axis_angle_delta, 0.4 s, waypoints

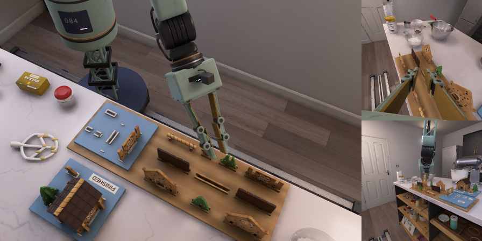R 854 540 150, 65 31 -70, 44 -90 1, 26. Base. Camera 1246 427 892, -55 2 -84, 4 100 0

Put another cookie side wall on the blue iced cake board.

position: 4.1 12.7 -2.3; rotation: 0.05 -0.01 1.00 29.3
